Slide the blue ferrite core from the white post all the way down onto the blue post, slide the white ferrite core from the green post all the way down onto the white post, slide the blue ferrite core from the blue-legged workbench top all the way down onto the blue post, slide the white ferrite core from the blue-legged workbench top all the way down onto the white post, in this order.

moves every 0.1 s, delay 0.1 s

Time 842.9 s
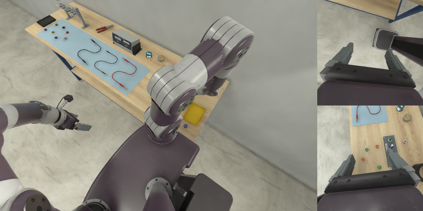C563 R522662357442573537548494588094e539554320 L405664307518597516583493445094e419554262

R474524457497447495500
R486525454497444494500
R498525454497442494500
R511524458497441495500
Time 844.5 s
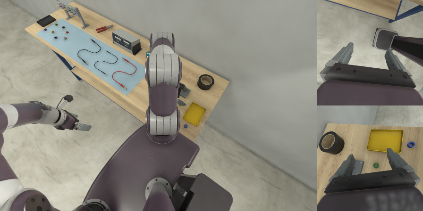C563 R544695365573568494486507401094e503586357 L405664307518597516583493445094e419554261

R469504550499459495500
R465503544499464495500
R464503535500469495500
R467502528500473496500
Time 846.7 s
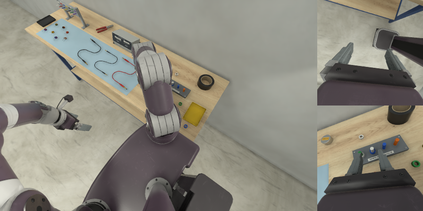C563 R518699395557560556570500429037e487595354 L405664307518597516583493445094e419554261

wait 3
R505503502
R511509506
R517516511
R520521514
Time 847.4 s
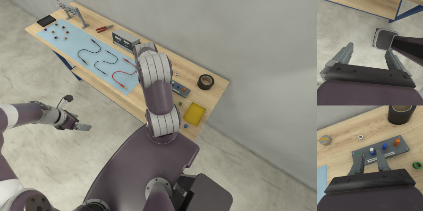C563 R520701397557560556570499429037e489597355 L405664307518597516583493445094e419554261

R519521512
R514518508
R507510505
R503504501
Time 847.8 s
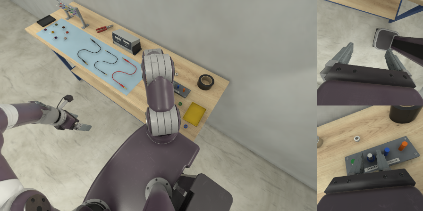C563 R527710402557561555570499429037e495607358 L405664307518597516583493445094e419554261

hold
R500499499
hold
hold
R500499499500500500462
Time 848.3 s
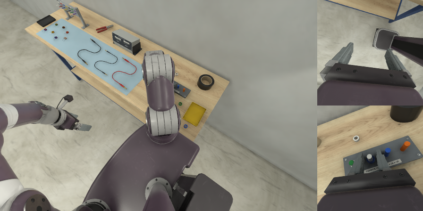C563 R528712403557560556570500429037e496609358 L405664307518597516583493445094e419554261

hold
hold
hold
R500495499
R500488499
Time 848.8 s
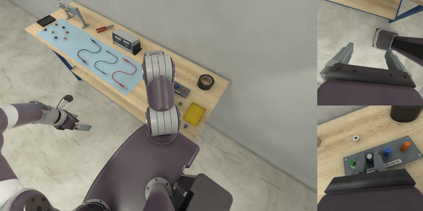C563 R528712403557561556570500429024e496609358 L405664307518597516583493445094e419554261

R500480498
R501475498
R504477491501502500500
R510485478501506500500
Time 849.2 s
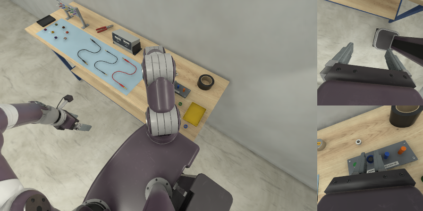C563 R528705403557561556570500429024e496601357 L405664307518597516583493445094e419554261

R514495473500507500500
R513501478500505499500
R509504484500504499500
R504503491500502500500
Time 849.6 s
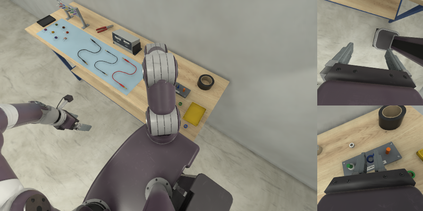C563 R533701394561560552565500424024e498598356 L405664307518597516583493445094e419554262

R501501495
hold
hold
hold
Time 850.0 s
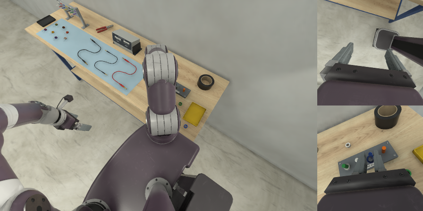C563 R534703392562560551563500423024e498599355 L405664307518597516583493445094e419554261

hold
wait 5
R501498500
R503498501
R505499502
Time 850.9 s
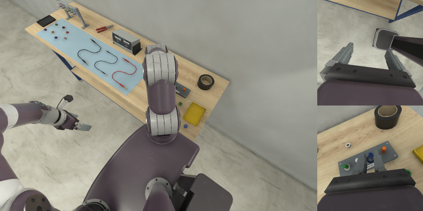C563 R534702392562560551563500423024e498598355 L405664307518597516583493445094e419554261

R505499502
R505499502
R505499502
R504498503
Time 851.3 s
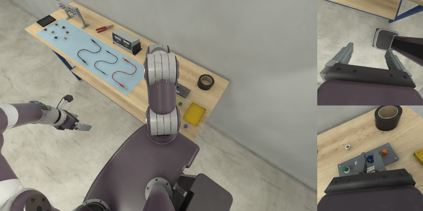C563 R536703394562560551563500423024e500599356 L405664307518597516583493445094e419554261

R504498503
R504499502
R503500501
R502501501
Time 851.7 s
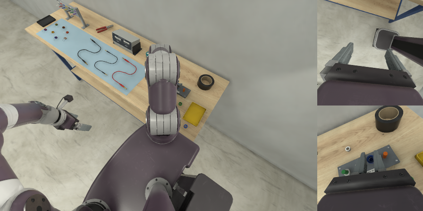C563 R538703395562560551563500423024e502599356 L405664307518597516583493445094e419554261

R501503500
R500505499
R500505498
R500504498
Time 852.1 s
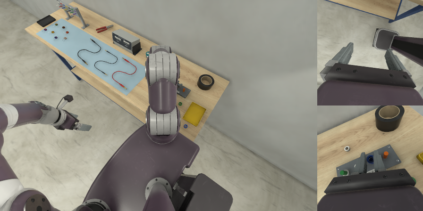C563 R538705396562560551563500423024e502601356 L405664307518597516583493445094e419554261

R500504498
R500504499
R500504499
R500504499
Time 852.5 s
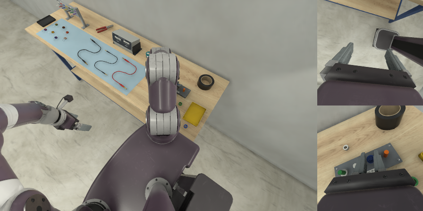C563 R538707396562560551563500423024e502603357 L405664307518597516583493445094e419554261

R500505498
R500505498
R501504499
R501504499
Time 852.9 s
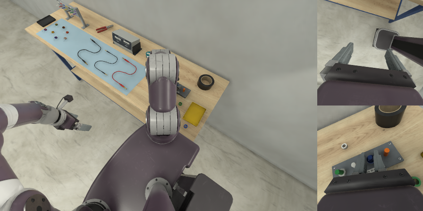C563 R538710396562560551563500423024e502606357 L405664307518597516583493445094e419554261

R500504498
R500504498
R500503499
hold
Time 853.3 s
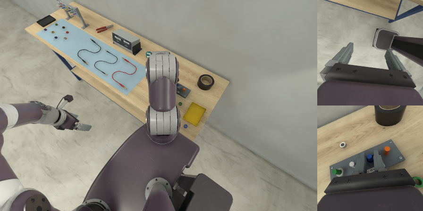C563 R538712396562560551563500423024e502608357 L405664307518597516583493445094e419554261

hold
R500500499500500500514
hold
hold
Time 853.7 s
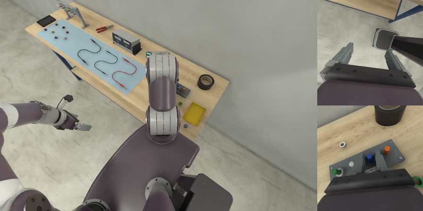C563 R538712396562560551563500423038e502608357 L405664307518597516583493445094e419554261

hold
hold
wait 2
R498492498
R494484497
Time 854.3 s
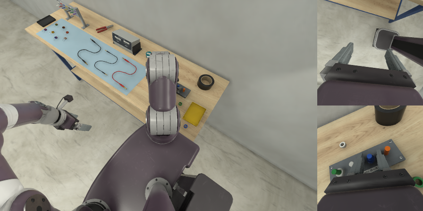C563 R538712396562560551563500423038e502609357 L405664307518597516583493445094e419554261

R485473499500498500500
R476467503500495500500
R466474513500493500500
R461488523500492500500
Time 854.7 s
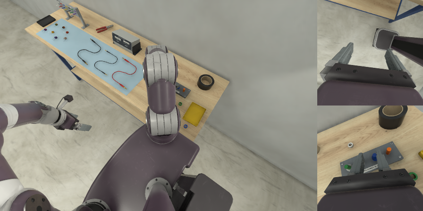C563 R532702396560560553566500425038e497598355 L405664307518597516583493445094e419554261

R467509528500492500500
R478525527500493500500
R490527519500495501500
R498521510 L501499498
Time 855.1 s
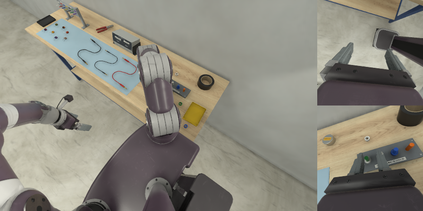C563 R518705407554560559574499433038e490602357 L405664307518597516583493445094e419554261

R501513503
R501505500501499500500
R501501499
hold
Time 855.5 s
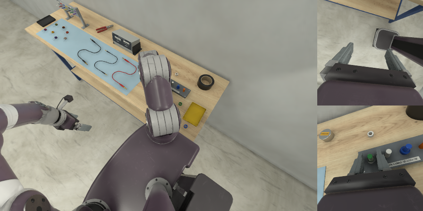C563 R518711410552560560576500435038e490609358 L405664307518597516583493445094e419554261

hold
hold
hold
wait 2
R500499498500500500462
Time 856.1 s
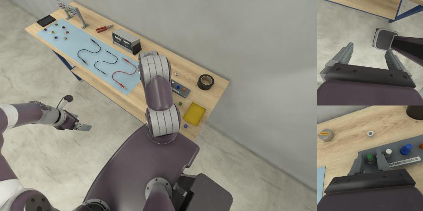C563 R518712410552560561576500435038e491610358 L405664307518597516583493445094e419554261

hold
hold
hold
R500495499
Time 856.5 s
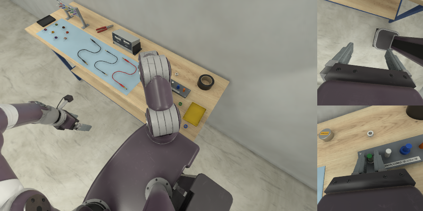C563 R518712410552560561576500435024e491610358 L405664307518597516583493445094e419554261

R500488499
R500480499
R500474499
R504477492500503500500
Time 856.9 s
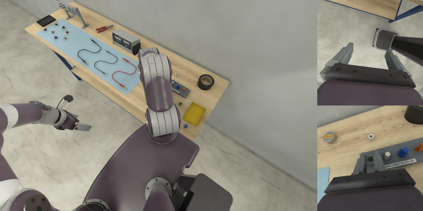C563 R518706410552560561576500435024e491605358 L405664307518597516583493445094e419554261

R510485480500509500500
R513494475500512500500
R512501477500511500500
R509504482500508499500
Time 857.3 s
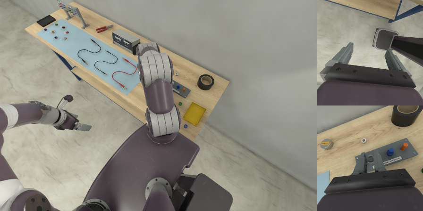C563 R522701403559561554567500426024e491598357 L405664307518597516583493445094e419554261

R505503489
R502501494500501500500
hold
hold
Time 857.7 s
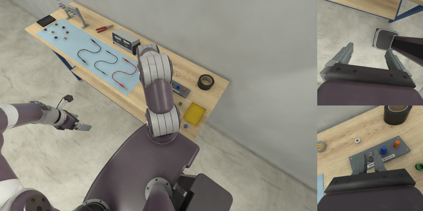C563 R524702399562560550563500423024e490599356 L405664307518597516583493445094e419554261

hold
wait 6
R501499500
R503499501
R505499502
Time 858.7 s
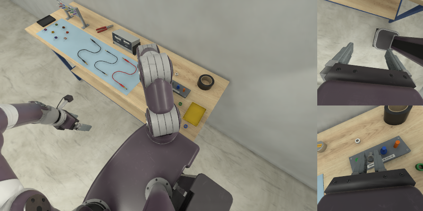C563 R524702399562560550563500423024e490599356 L405664307518597516583493445094e419554261

R505499502
R505499502
R504498502
R504498503
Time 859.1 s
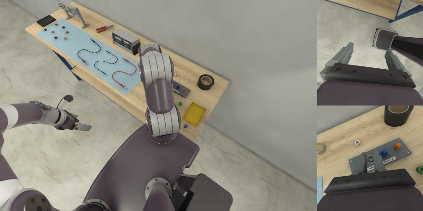C563 R526702401562560550563500423024e492600357 L405664307518597516583493445094e419554261

R505499503
R505499502
R503500501
R502501501
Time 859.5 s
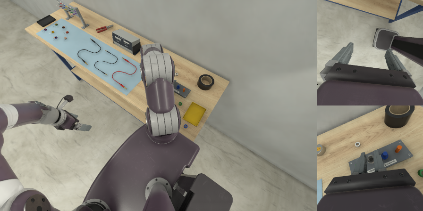C563 R528702403562560550563500423024e494600357 L405664307518597516583493445094e419554261

R501502500
R500504499
R500504499
R500504499
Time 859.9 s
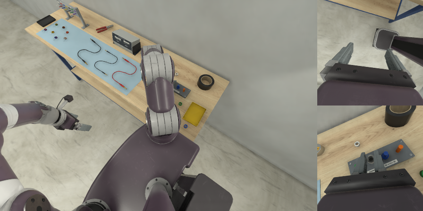C563 R528704403562560550563500423024e494602358 L405664307518597516583493445094e419554261

R501505498
R501505498
R500504499
R500504499
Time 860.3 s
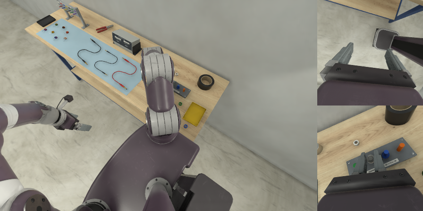C563 R528707403562560550563500423024e494604358 L405664307518597516583493445094e419554261

R500504498
R500504498
R500504499
R500504499
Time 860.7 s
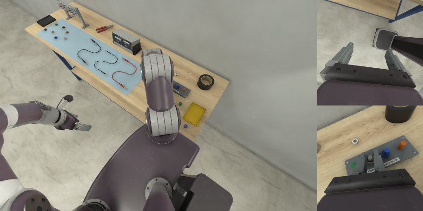C563 R528709403562560550563500423024e494606358 L405664307518597516583493445094e419554261

R500505498
R500505498
R500503499
hold
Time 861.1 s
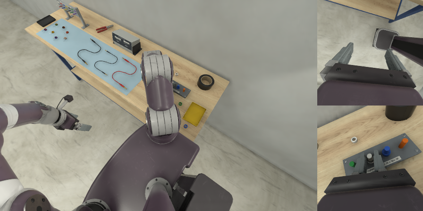C563 R528712403562560551563500423024e494609358 L405664307518597516583493445094e419554261

hold
hold
R500499499
hold
hold
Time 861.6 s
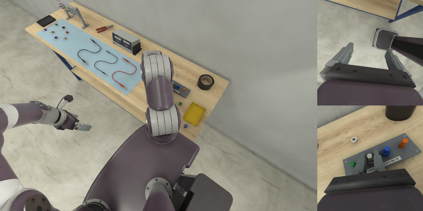C563 R528712403562560550563500423024e494609359 L405664307518597516583493445094e419554261

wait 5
R500499499500500500514
hold
hold
hold
